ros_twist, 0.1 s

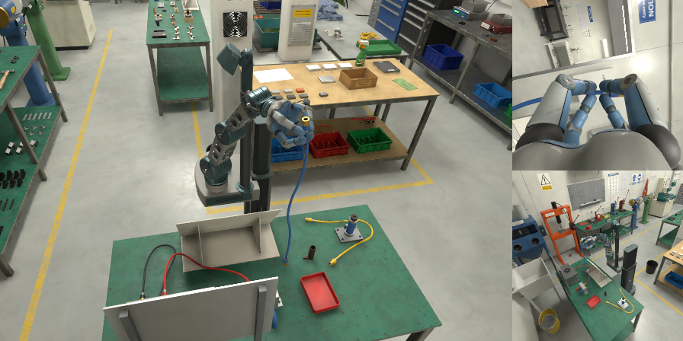R -114 667 755, -25 96 12, 81 14 57, 14, tips 0 -16 155, 17 0 156, 0 17 156, -16 0 155. Base. Camera 194 1364 1271, -19 -73 -66, -98 22 4

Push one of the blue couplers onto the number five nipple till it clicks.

twist: {linear: {x: 0.000, y: 0.000, z: 0.000}, angular: {x: 0.00, y: 0.00, z: 0.00}}
gripper: {position: 0.000}
thumb: {thumb_x: 0.000, thumb_y: 0.000, thumb_z: 0.000}
index: {index_x: 0.000, index_y: 0.000, index_z: 0.000}
middle: {middle_x: 0.000, middle_y: 0.000, middle_z: 0.000}
ring: {ring_x: 0.000, ring_y: 0.000, ring_z: 0.000}
cmd_vel: {linear: {x: 0.000, y: 0.000}, angular: {z: 0.00}}
